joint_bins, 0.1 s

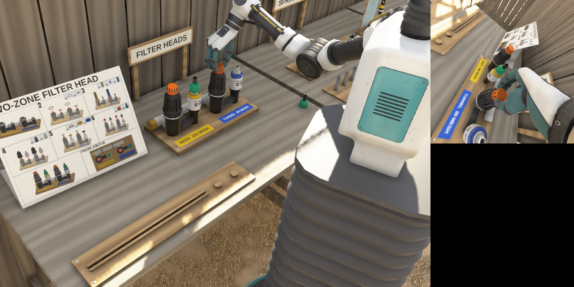R joints 40 27 72 57 -98 -62, 549 -342 212, 0 -1 -100, 46 89 -1, 26, tips 15 27 124, 25 67 125, 6 70 125, -10 40 63, -21 39 57. Torso joints 460. Base. Camera 9 880 987, 30 -70 -65, -89 -45 6

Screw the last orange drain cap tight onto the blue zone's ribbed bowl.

115 127 148 108 142 169 30 128 128 128 128 128 128 128 128 128 128 128 127 128 128 127 128 128 128 128
